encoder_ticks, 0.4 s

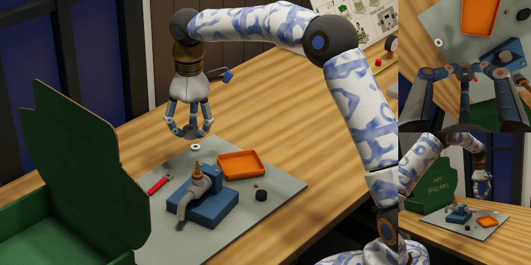R joints 31 41 29 70 -20 75 -116, 596 -135 130, -2 0 -100, -41 91 0, 30, tips 0 -21 146, 20 12 146, -21 13 146. Torso joints 467. Base. Camera -108 898 957, 46 -69 -56, -84 -55 -1
2398,2517,2383,2842,1821,2898,727,30,0,-21,146,20,12,146,-21,13,146,467,0,0,2048

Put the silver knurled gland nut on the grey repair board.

2371,2575,2318,2890,1827,2779,923,16,0,0,135,-13,-4,124,10,-2,127,467,0,0,2048
